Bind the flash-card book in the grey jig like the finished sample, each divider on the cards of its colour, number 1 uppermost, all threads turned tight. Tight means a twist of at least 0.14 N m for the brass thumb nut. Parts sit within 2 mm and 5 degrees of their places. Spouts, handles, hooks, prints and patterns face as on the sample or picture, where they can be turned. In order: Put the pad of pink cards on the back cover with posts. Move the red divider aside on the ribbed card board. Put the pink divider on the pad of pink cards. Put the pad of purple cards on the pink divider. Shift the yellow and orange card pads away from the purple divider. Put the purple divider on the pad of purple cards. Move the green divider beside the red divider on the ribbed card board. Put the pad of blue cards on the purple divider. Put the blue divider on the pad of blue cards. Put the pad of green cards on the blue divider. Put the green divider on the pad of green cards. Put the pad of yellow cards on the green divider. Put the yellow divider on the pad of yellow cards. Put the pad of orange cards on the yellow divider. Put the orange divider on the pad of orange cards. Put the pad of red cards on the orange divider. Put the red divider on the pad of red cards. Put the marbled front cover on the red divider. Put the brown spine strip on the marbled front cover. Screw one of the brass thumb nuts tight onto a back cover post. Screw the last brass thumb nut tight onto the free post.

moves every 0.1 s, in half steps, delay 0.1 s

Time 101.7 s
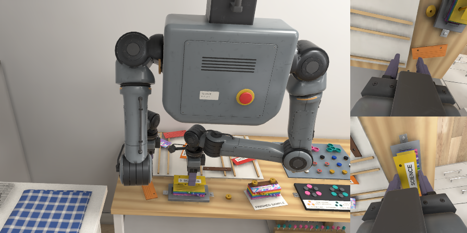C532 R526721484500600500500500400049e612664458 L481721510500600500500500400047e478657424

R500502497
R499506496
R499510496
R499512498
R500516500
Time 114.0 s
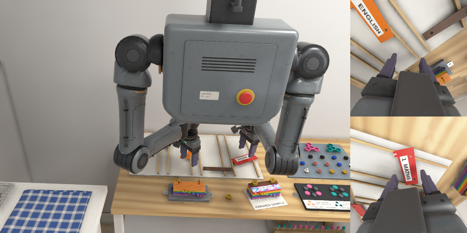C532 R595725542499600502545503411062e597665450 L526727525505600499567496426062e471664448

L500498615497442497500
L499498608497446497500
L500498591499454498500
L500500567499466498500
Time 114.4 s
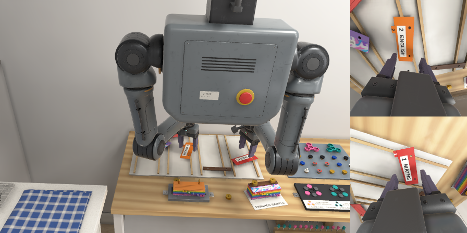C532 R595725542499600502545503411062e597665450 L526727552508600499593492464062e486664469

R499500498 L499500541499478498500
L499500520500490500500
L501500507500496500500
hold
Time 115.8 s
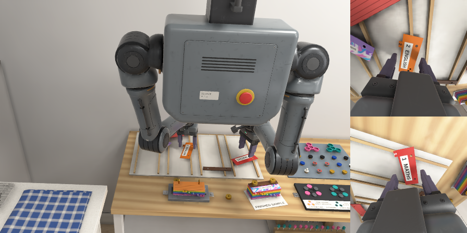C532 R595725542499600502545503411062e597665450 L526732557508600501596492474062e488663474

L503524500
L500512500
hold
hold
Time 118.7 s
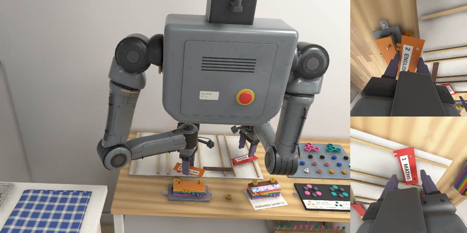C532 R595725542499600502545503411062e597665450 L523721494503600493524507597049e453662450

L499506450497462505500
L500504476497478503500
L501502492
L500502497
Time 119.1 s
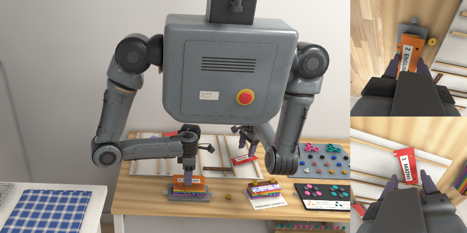C532 R595725542499600502545503411062e597665450 L523722485502600491500509600049e450661450

L500500500500500500500
L500500500
L500500500
hold
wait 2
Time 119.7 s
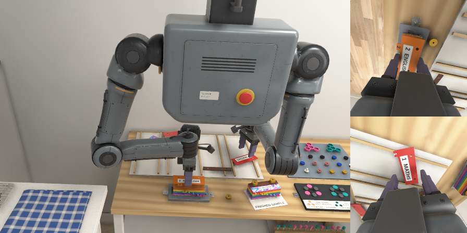C532 R595725542499600502545503411062e597665450 L523722485502600491500509600049e450661450

L502500499
L502502496
L502504496
L502508496
L502512499
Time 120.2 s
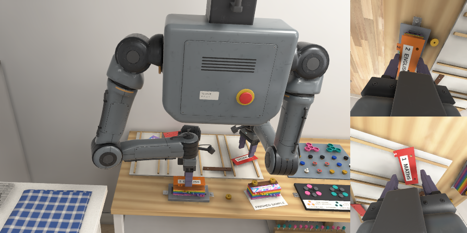C532 R595725542499600502545503411062e597665450 L523723484502600491499509600049e451661449

L502514499
L500516500
L500516500
L500512500
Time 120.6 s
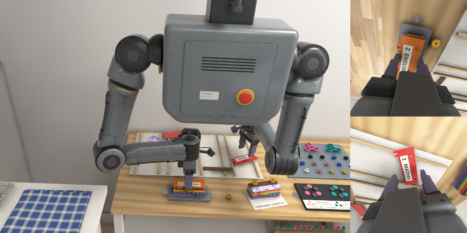C532 R595725542499600502545503411062e597665450 L523726484502600491500509600049e454661445

hold
L500502500
hold
L500500500
hold
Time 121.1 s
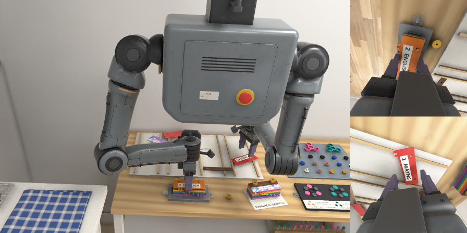C532 R595725542499600502545503411062e597665450 L523727484502600491500509600049e456661443

L500500500500500500513
hold
L500500500
hold
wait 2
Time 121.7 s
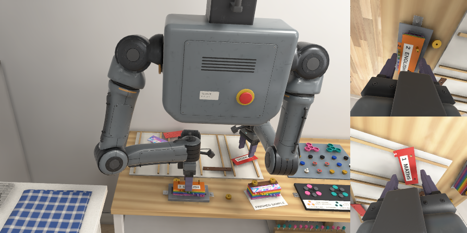C532 R595725542499600502545503411062e597665450 L523727484502600491500509600062e456661443

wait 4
L500498500
L501488502
L498478504500502500500
L496474514500510500500e479500545
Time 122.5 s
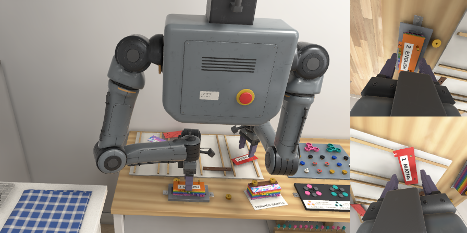C532 R595725542499600502545503411062e597665450 L523725484502600491500509600062e453661447

L496474525502520499500e486500542
L496484544502534496500e500502521
L493494565502550496500e517506504
L492500587502566496500
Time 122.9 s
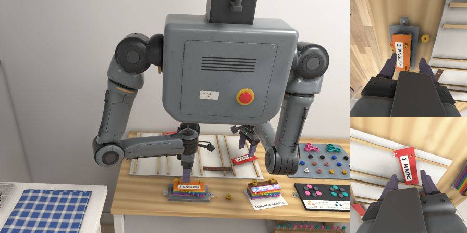C532 R595725542499600502545503411062e597664450 L522721491502600492520508598062e452661452

L489502606503580495500
L487504618505590493500
L484508624506594495500
L483510626506598495500
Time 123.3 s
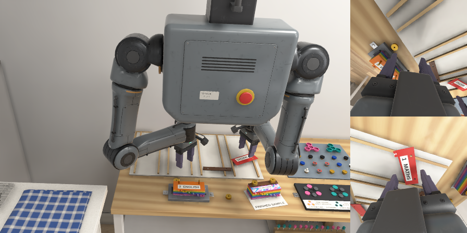C532 R595725542499600502545503411062e597665450 L520722515501600493574504568062e462664453

L485510628506598495500
L483510626505598496500
L483508626505598496500
L485506628505598496500
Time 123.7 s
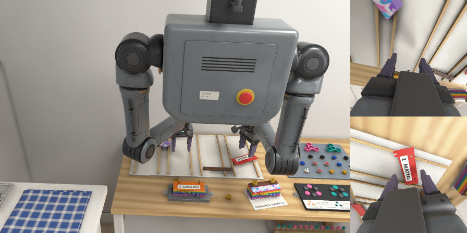C532 R595725542499600502545503411062e597665450 L516724546501600495600499490062e479665467

L486506627506596498500
L486504624506594498500
L485500620504592499500
L486498605504580499500
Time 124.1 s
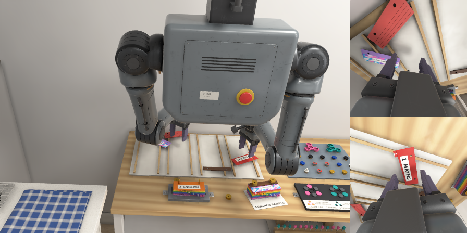C532 R595725542499600502545503411062e597665450 L513726570500600497574498433062e484661483

L489498587504568499500
L492500563503550500500
L494500542503534500500
L497500524502518499500
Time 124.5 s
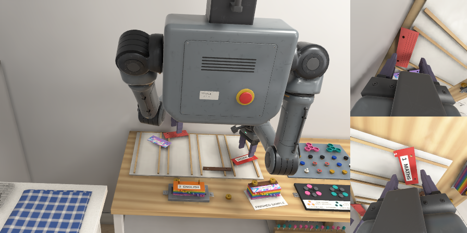C532 R595725542499600502545503411062e597665450 L511725588500600499536499407062e485653503

L498500510500508500500
L498500504
hold
L500498503
hold
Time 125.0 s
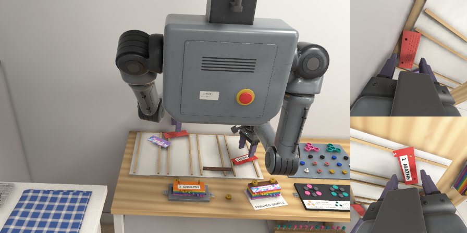C532 R595725542499600502545503411062e597665450 L511726590500600500530500405062e484651506

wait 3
L500502503
L500508503
L500524503500498500500
L500536503
L501538502
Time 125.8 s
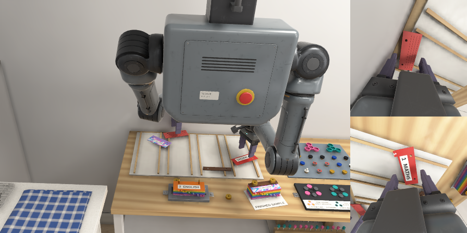C532 R595725542499600502545503411062e597665450 L511730590500600501531501405062e484650507

L501534502
L500524503
L500512503
hold
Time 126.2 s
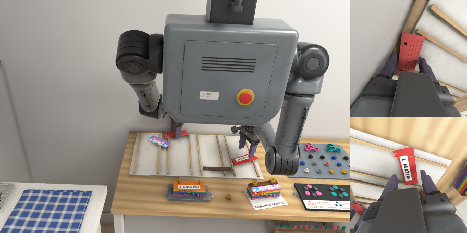C532 R595725542499600502545503411062e597665450 L511736590500600501531501405062e485648509

hold
L500500500498500501484
hold
hold
hold
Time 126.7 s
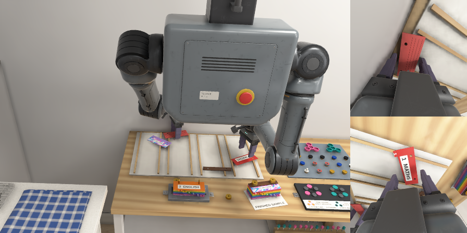C532 R595725542499600502545503411062e597665450 L511736590500600501531501405062e484648509

hold
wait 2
L501500502497500500495
hold
hold
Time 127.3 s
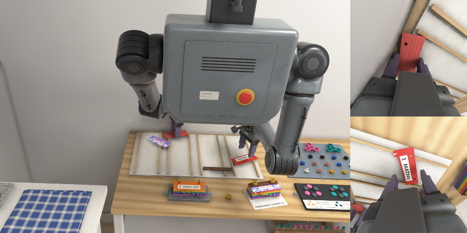C532 R595725542499600502545503411062e597665450 L511736590500600501531501405049e485648509

hold
L501496502
L501488502
L500472500
L500456497
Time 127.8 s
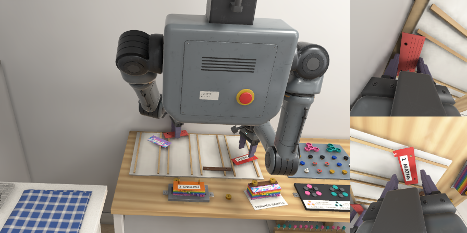C532 R595725542499600502545503411062e597665450 L511734590500600500531500405049e484649509

L502446485500502500500
L505446466500504500500
L506458444500504500500
L509474425500506500500
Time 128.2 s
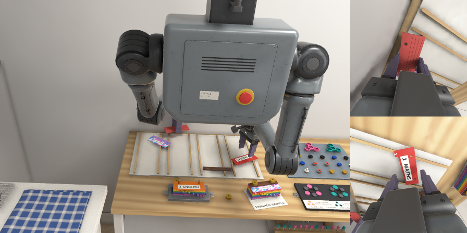C532 R595725542499600502545503411062e597665450 L512723585500600501529501404049e483655498

L512488404500508500500
L514496386498510501500
L515502375498510501500
L517502374499510498500
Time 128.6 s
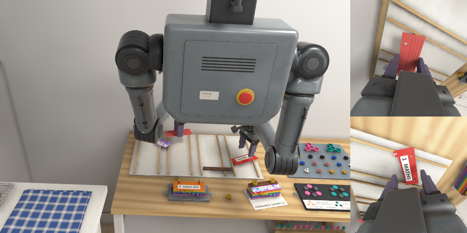C532 R595725542499600502545503411062e597665450 L514720563500600501523501403049e481663476

L515502372499510498500
L517502374500510500500
L517502374498512501500
L515502375498512501500
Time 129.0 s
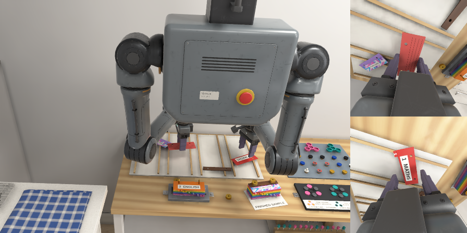C532 R595725542499600502545503411062e597665451 L518720535500600502515502401049e474665453

L515502375500510500500
L516500376499510498500
L515500380499510498500
L514502389500510500500
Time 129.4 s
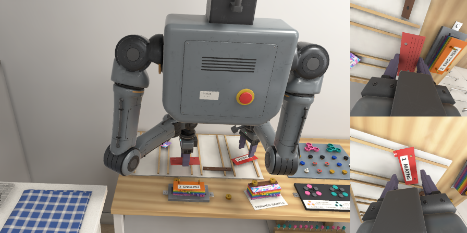C532 R595725542499600502545503411062e597665451 L521721511500600502508502400049e463662442

L513502406500508500500
L509500425500506500500
L509500447499504498500
L506502468
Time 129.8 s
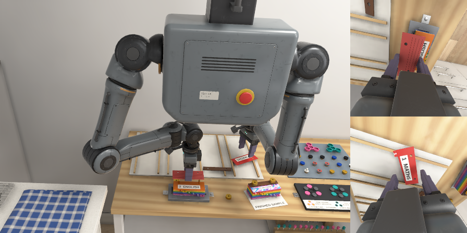C532 R595725542499600502545503411062e597665450 L523720489500600502502502400049e447658442

L504502483498502501500
L500500494
L499500498500500500500
hold
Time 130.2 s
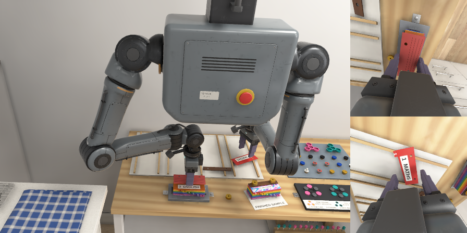C532 R595725542499600502545503411062e597665450 L524721485500600502500502400049e445658443

hold
hold
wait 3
R500504500
R500510500 L502502499
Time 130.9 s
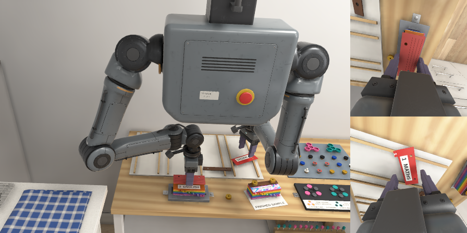C532 R595725542499600502545503411062e597665450 L524721485500600502501502400049e445658443

R500524500499500498500 L502506499
R500536500 L502510499
R500540500 L500514500
R500538500 L499518498
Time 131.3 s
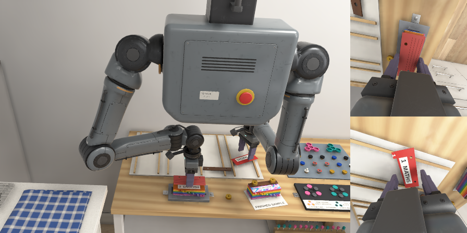C532 R595730542499600502545502411062e598665451 L524722484500600502501502400049e444658444

R500526500 L500522500
R500512500 L500522500
R500504500 L500518500
L500510500
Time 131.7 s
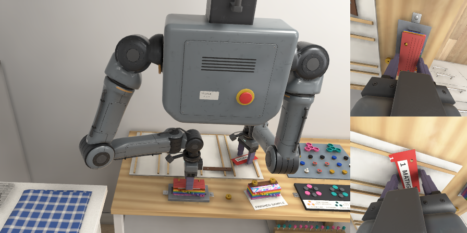C532 R595736542499600502545502411062e598665452 L524727484500600502501502400049e444658447

L500506500
hold
hold
R500500500500500500484
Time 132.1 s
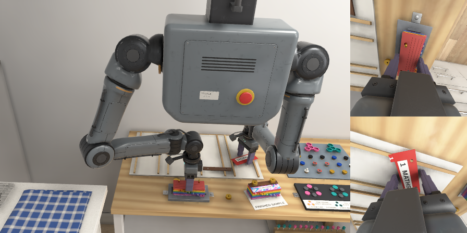C532 R595736542499600502545502411062e598665452 L524728484500600501501501400049e444658447

L500500500
hold
hold
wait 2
R500500500500500500495
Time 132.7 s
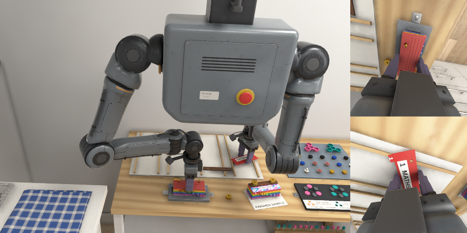C532 R595736542499600502545502411049e598665452 L524728484500600502501502400049e444658447

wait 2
R500496500500500500504 L500500500500500500513
R500488500
R499474498500498500500
R497460497500496500500
R489450491500488500500
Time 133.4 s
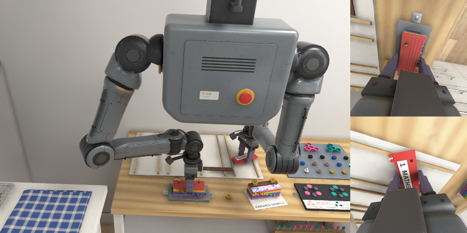C532 R594732542499600502546502411049e598665451 L524728484500600501501501400062e444658447

R481448485500480500500 L500498500
R468458475499466498500 L500488500
R454474463499452498500e496496474 L498478504
R444488451499438498500e498494467 L495472512500504500500
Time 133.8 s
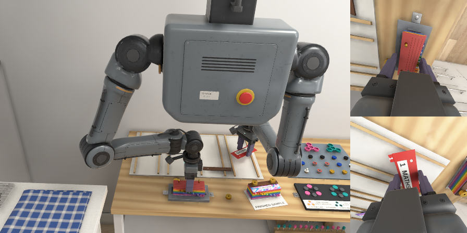C532 R589722538500600502564501423049e598664446 L524726484500600502501501400062e444658445

R433496442498426501500e505492463 L490470525502506499500
R425500439498418501500e515492466 L482480546500510497500
R420502437500414500500e523494475 L473492569500516497500
R421502434500412500500 L465500590500520497500
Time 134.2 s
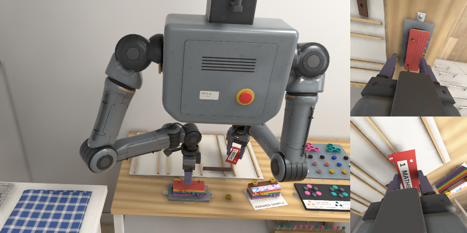C532 R576721527499600501593501462049e600663440 L522721490501600502496502400062e448658439

R421500434500412500500 L456504605502522496500
R419500435499412498500 L453508610502524496500
R419500435497412500500 L452510615502526496500
R419500438498412501500 L453510619502526496500
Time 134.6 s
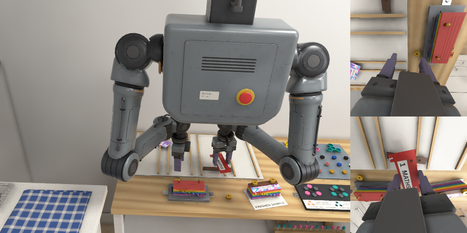C532 R558721512500600501596500529049e607662439 L513722511505600501479502402062e467661435

R418502437498412501500 L451510617503526495500
R420502437499414498500 L451510617505526496500
R422500438500418500505 L453508616505526496500
R430500445498426501500 L453506616505526496500
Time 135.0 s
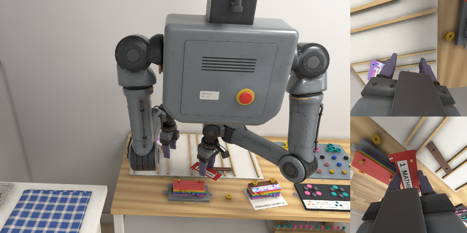C532 R538721496500600500550499586049e607663446 L501725540510600501458505409062e483665458

R442500452497436500500 L456502611505524496500
R454500463498450501500 L458500598503522497500
R466500474498464501500 L464500583503518497500e482486580
R480500483500478500500 L475500559503512497500
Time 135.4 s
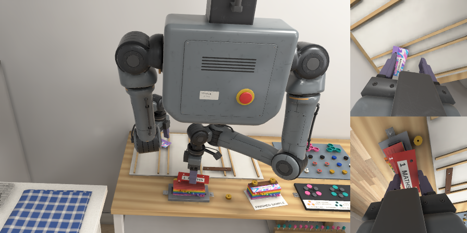C532 R527721487500600500511500599049e602664448 L493726561513599501444508417062e482663476

R491500489500488500500e486502502 L485500537502508499500
R498502494 L490500519
L497500508
L500500503
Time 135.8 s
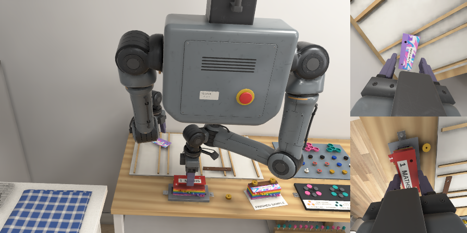C532 R524721485500600500499500600049e599664449 L489726571514599501439510422062e479661485

hold
hold
hold
L502500499500502500500
hold
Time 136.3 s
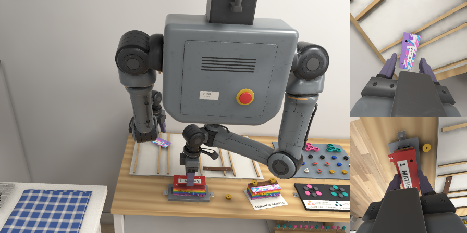C532 R524721485500600500500500600049e599664449 L489726571514599501439510422062e479661485

L500500500
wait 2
R499500498 L500504500
R499500496 L502510499
R499504496 L503522500501500502500
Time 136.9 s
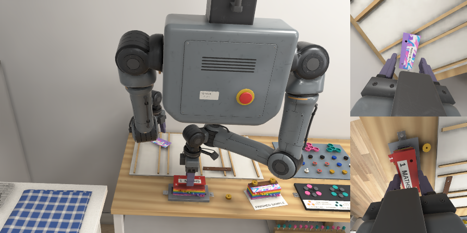C532 R524721484500600500500500600049e600664449 L489726571514599501438510422062e478661485

R500510497 L506534500
R502514499 L506538500
R501516502 L504536502
R500516500 L503524500
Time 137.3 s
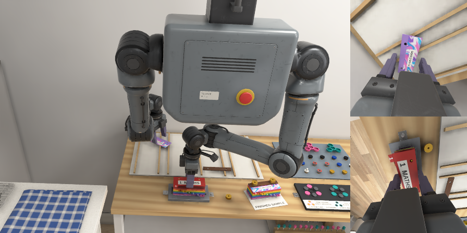C532 R524724484500600500500500600049e601665452 L490734571514599502438510422062e474661486

R500516500 L503512500
R500510500
R500506500
hold
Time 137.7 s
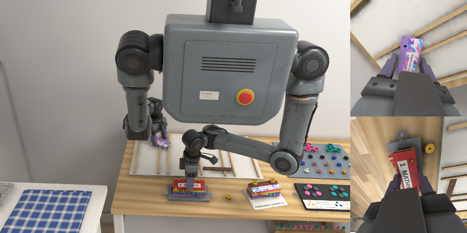C532 R524726484500600500500500600049e602665455 L490736571514599502438510422062e473661487

hold
hold
L500500500500500500484
hold
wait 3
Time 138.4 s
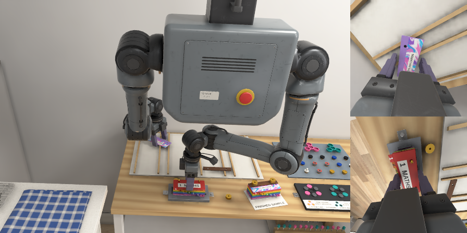C532 R524727484500600500500500600049e603665455 L490736571514599502438510422058e473661487

L500500500500500500495
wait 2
R500500500500500500513 L500496500500500500504
L500490500
L502474499
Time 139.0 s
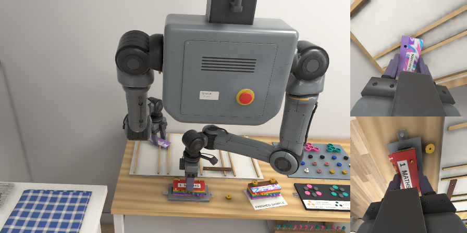C532 R524727484500600500500500600049e603665455 L490736571514599502438510422049e473661487

L505458496
L511448491501496502500
R501498502 L517444483501494504500
R501488502 L521456463500490506500
